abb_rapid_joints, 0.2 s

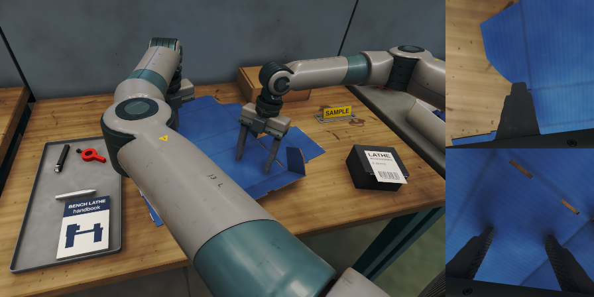R joints 80 27 -89 96 89 -79 -46, 592 -54 17, -8 19 -98, -91 -41 0, 82. L joints 86 10 -92 46 90 -86 -147, 790 103 47, -1 -1 -100, -5 -100 1, 0. Torso joints 625. Base. Camera 180 366 612, 58 -43 -69, -55 -83 5
T_ROB_R: MoveAbsJ [80.1,27.0,-89.1,96.2,89.1,-79.0,-45.7], vmax, fine, tool0;
T_ROB_R: g_MoveTo 82.1;
T_ROB_L: MoveAbsJ [86.4,9.7,-91.7,45.8,89.7,-85.6,-146.6], vmax, fine, tool0;
T_ROB_L: g_MoveTo 0.0;
Set_torso [625.1];
Set_base [0.0,0.0,0.0];

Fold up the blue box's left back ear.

T_ROB_R: MoveAbsJ [79.5,26.8,-89.3,95.8,88.9,-78.6,-46.4], vmax, fine, tool0;
T_ROB_R: g_MoveTo 82.3;
T_ROB_L: MoveAbsJ [86.3,9.0,-92.0,45.2,89.3,-85.5,-146.5], vmax, fine, tool0;
T_ROB_L: g_MoveTo 0.5;
Set_base [0.0,-0.1,0.0];
